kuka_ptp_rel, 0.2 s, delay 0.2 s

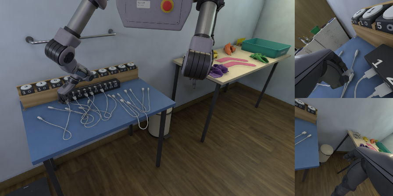R joints -52 -8 136 0 -47 -8, 190 -250 205, 0 0 -100, 100 0 0, 96, tips 15 -12 123, 26 105 124, 5 106 125, -16 106 122, -40 102 103. L joints -40 27 92 1 -82 146, 48 533 63, -1 1 -100, 70 -71 -1, 10, tips 14 -34 124, 22 -59 126, 5 -59 125, -12 -43 55, -28 -40 51. Torso joints 641. Base. Camera -812 -65 695, 84 8 -54, 12 -99 4

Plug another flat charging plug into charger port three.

R: PTP_REL {A1 0.03, A2 -0.08, A3 0.00, A4 0.01, A5 -0.03, A6 -0.08}
L: PTP_REL {A1 5.61, A2 -4.16, A3 -3.09, A4 -4.36, A5 -1.95, A6 -2.77}
L: GRIP(0.1)
